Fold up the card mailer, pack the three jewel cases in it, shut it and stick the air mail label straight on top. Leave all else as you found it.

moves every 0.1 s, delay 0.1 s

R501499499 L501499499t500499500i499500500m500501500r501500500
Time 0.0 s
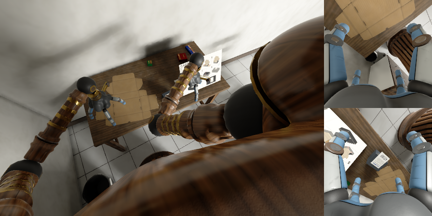C565 R545716387500600500412500453195t500390679i609500679m500609679r391500679e494659297 L408706339500600500588500547195t500610679i610500679m500390679r390500679e367643243

R498498500t500506500i494500500m500494500r506500500 L495497501501505500500t500494500i494500500m500506500r506500500
R493496501500502501500t500512500i489500500m500489500r511500500 L487493505501513500500t500488500i488500500m500512500r512500500
R490495501501503501500t500511500i489500500m500489500r511500500 L481490507502517500500t500489500i489500500m500511500r512500500
R490495501t500508500i489500500m500489500r511500500 L480490507502518500500t500491500i489500500m500511500r511500500e483482503
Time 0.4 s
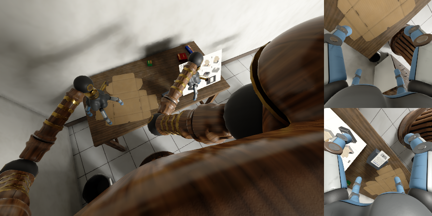C565 R543715388499600500411499455182t500400679i601500679m500601679r399500679e493659297 L404704340500600501594500535181t500600679i600500679m500400679r400500679e364641243

R490495501500502501500t500506500i489500500m500489500r511500500 L480490507502518500500t500495500i489500500m500511500r511500500e483481503
R491494501500503501500t500505500i489500500m500489500r511500500 L481490507502517500500t500495500i489500500m500511500r511500500e484482503
R491495501t500506500i489500500m500489500r511500500 L481490507502517500500t500494500i489500500m500511500r511500500e486483502
R491495501500502501500t500507500i489500500m500489500r511500500 L481489507503517500500t500493500i489500500m500511500r511500500e487483502
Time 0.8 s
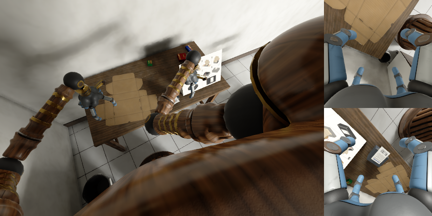C565 R538712388499600501409499458160t500408679i588500679m500587679r413500679e491657297 L395700344501600504600499508160t500592679i587500679m500413679r413500679e357633244

R491495501500503501500t500508500i489500500m500489500r511500500 L481489507503518501500t500492500i489500500m500511500r511500500
R491495501501503501500t500508500i489500500m500489500r511500500 L481490507502518501500t500492500i489500500m500511500r512500500
R491494501501502501500t500508500i489500500m500489500r511500500 L481490507502517501500t500491500i488500500m500512500r512500500
R491494501500502501500t500509500i489500500m500489500r511500500 L481490508502517501500t500491500i488500500m500512500r512500500
